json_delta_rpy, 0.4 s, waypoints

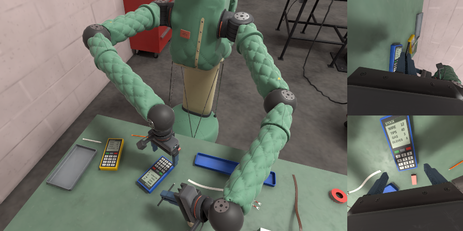R 869 175 84, 1 4 -100, -29 -96 -4, 96. L 1020 253 114, -8 -88 -47, -18 -45 87, 3. Camera 1252 387 761, -63 -29 -72, -42 91 0

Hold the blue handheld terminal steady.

{"right": {"position": {"x": -1.5, "y": 2.9, "z": -37.7}, "rotation": {"roll": -2.0, "pitch": 0.5, "yaw": 1.6}}, "left": {"position": {"x": 39.5, "y": 23.0, "z": 2.5}, "rotation": {"roll": -0.1, "pitch": -1.8, "yaw": 9.5}, "grip": 0.00}}
